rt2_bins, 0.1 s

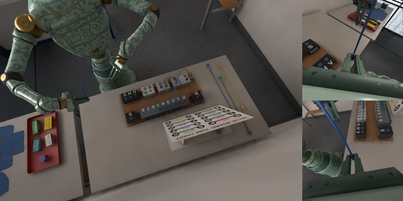R 517 -191 999, -4 73 -68, 100 2 -3, 12. L 467 13 1001, 20 -78 -59, -97 -23 -3, 12. Base. Camera 1009 55 1801, -32 11 -94, 51 86 -7

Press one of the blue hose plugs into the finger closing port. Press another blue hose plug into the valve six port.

0 129 129 128 134 128 128 255 127 126 129 123 128 130 254 128 128 128
